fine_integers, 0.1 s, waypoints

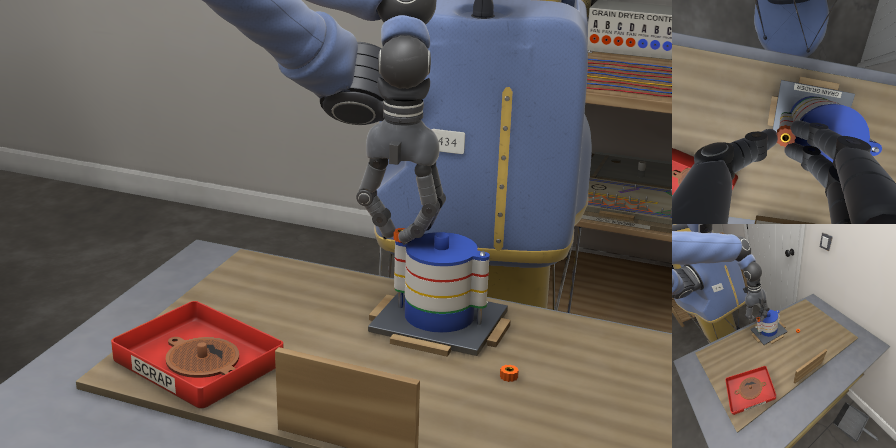R 544 -90 169, 1 0 -100, 14 99 0, 12, tips 0 -19 177, 15 18 178, -15 12 176. Base. Camera 2093 104 874, -90 -17 -41, -18 98 -1
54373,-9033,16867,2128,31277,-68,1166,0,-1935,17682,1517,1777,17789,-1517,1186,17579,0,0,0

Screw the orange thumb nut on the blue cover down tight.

54238,-8810,16884,11377,29216,-16,0,0,-281,16966,1517,819,17475,-1517,709,17407,-36,17,1
